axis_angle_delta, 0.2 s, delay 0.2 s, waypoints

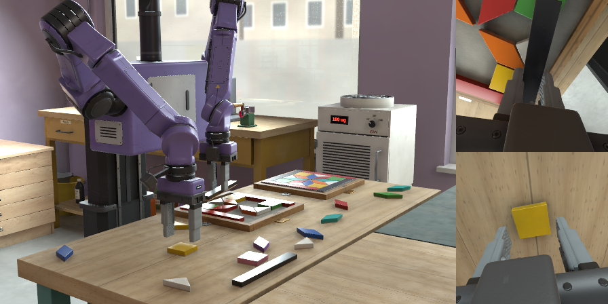R 441 -326 43, 0 0 -100, 100 7 0, 60. L 267 29 58, 0 1 -100, -97 -23 -1, 24. Base. Camera 1298 -1292 445, -59 79 -17, 80 60 -1

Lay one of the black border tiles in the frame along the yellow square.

right position: 0.0 0.0 0.0; rotation: -0.09 0.01 -1.00 0.6
left position: -1.3 -2.0 -0.9; rotation: -0.03 0.01 -1.00 13.5; gripper: 1.8
base: 0.1 0.0 0.0
